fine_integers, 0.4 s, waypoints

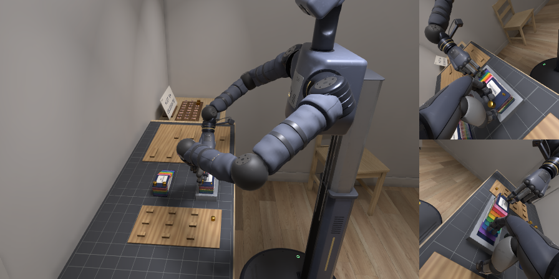R 424 -122 54, 1 2 -100, 4 100 2, 68, tips 15 5 124, 24 88 125, 6 88 125, -10 41 66, -22 39 59. L 451 73 94, 0 0 -100, 26 97 0, 21, tips 15 -29 125, 24 -65 125, 6 -65 125, -10 -40 66, -21 -39 59. Base. Camera 390 1066 802, 3 -88 -47, -100 -3 0
42408,-12171,5350,681,31340,253,6778,1499,520,12424,2370,8788,12488,600,8808,12515,-998,4052,6573,-2165,3920,5929,45143,7343,9361,-4041,-31123,-8,2063,1469,-2900,12458,2387,-6464,12498,610,-6462,12492,-951,-4012,6584,-2132,-3910,5931,0,0,0

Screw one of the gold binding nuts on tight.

42365,-12354,4806,694,31424,-9,6946,1516,521,12425,2368,8795,12485,575,9043,12634,-1002,4058,6577,-2122,3970,5895,45181,7231,9301,-3369,-31232,84,2045,1456,-2912,12456,2387,-6449,12497,608,-6388,12494,-958,-3987,6613,-2095,-3895,5891,0,1,-4
